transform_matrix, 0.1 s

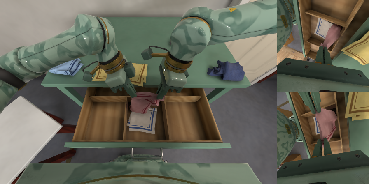R 396 -78 851, -22 19 -96, 98 0 -22, 8. L 399 20 854, -21 -38 -90, 97 0 -23, 3. Base. Head 0 60. Camera 212 0 1186, 50 0 -87, 0 -100 0
right matrix: 0.043 0.975 -0.218 0.396 0.981 0.001 0.195 -0.078 0.190 -0.222 -0.956 0.851; gripper: 0.008
left matrix: -0.086 0.974 -0.211 0.399 0.924 -0.001 -0.382 0.020 -0.372 -0.227 -0.900 0.854; gripper: 0.003
base: 0.000 0.000 0.000
head: 0.001 1.047

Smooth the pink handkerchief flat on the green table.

right matrix: 0.051 0.965 -0.259 0.376 0.981 0.000 0.195 -0.078 0.188 -0.264 -0.946 0.835; gripper: 0.004
left matrix: -0.101 0.964 -0.245 0.380 0.924 0.000 -0.381 0.020 -0.368 -0.265 -0.891 0.838; gripper: 0.000
